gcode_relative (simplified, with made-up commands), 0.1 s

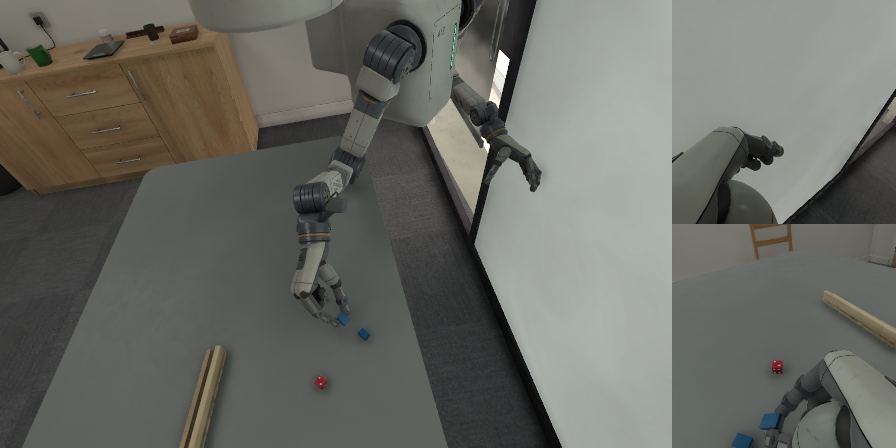R 198 -601 796, 67 -7 -74, -10 -100 1, 3, tips 15 35 125, 16 61 126, 7 44 67, -10 41 60, -21 40 54. L 318 19 690, 20 -76 -62, -97 -25 -1, 96, tips 15 12 123, 21 -106 124, 4 -106 125, -13 -107 122, -28 -104 102. Camera 439 -810 1365, -48 49 -72, 79 59 -13

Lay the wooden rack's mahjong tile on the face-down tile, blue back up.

T1 G91 G1 X4.2 Y5.0 Z-2.2 A0.6 B-1.9 C-1.2 S0.0
